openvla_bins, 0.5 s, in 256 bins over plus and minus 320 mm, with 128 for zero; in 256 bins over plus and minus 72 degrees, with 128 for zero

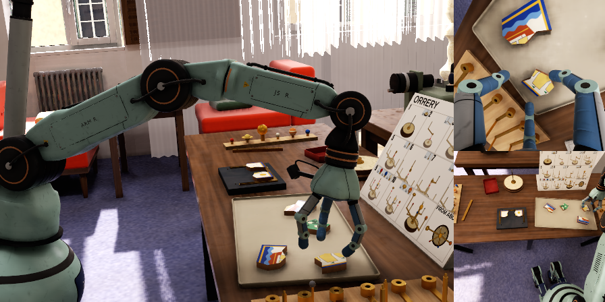R 184 171 975, -16 97 16, 89 8 45, 74, tips 0 -45 147, 39 22 147, -39 23 147. Base. Camera 1243, -6 -97 -25

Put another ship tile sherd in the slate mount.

128 131 128 128 128 128 133 128 128 128 128 128 128 128 128 128 128 128 128
